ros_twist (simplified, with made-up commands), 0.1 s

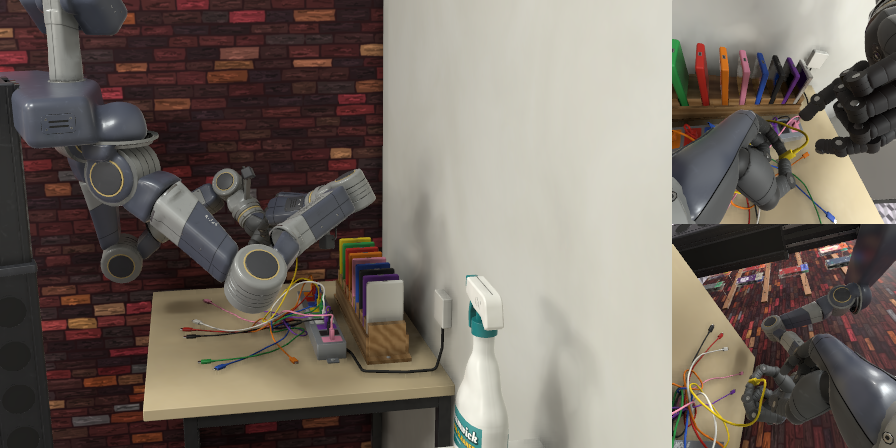R 418 -80 227, 10 70 -71, -88 39 26, 17, tips 15 24 124, 15 69 125, 6 43 74, -10 40 66, -21 39 59. L 409 -59 160, -40 -70 -59, -91 33 24, 0, tips 18 -36 106, 19 -52 108, 7 -45 63, -10 -42 56, -22 -42 51. Base. Camera -228 -1751 739, 41 88 -26, 91 -42 -1

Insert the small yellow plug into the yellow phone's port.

right_twist: {linear: {x: 0.010, y: 0.032, z: -0.027}, angular: {x: -0.07, y: 0.17, z: -0.24}}
right_gripper: {position: 0.017}
right_thumb: {thumb_x: 0.000, thumb_y: 0.000, thumb_z: 0.000}
right_index: {index_x: 0.000, index_y: 0.000, index_z: 0.000}
right_middle: {middle_x: 0.000, middle_y: 0.000, middle_z: 0.000}
right_ring: {ring_x: 0.000, ring_y: 0.000, ring_z: 0.000}
right_little: {little_x: 0.000, little_y: 0.000, little_z: 0.000}
left_twist: {linear: {x: 0.000, y: 0.000, z: 0.000}, angular: {x: 0.00, y: 0.00, z: 0.00}}
left_gripper: {position: 0.000}
left_thumb: {thumb_x: 0.000, thumb_y: 0.000, thumb_z: 0.000}
left_index: {index_x: 0.000, index_y: 0.000, index_z: 0.000}
left_middle: {middle_x: 0.000, middle_y: 0.000, middle_z: 0.000}
left_ring: {ring_x: 0.000, ring_y: 0.000, ring_z: 0.000}
left_little: {little_x: 0.000, little_y: 0.000, little_z: 0.000}
cmd_vel: {linear: {x: 0.000, y: 0.000}, angular: {z: 0.00}}
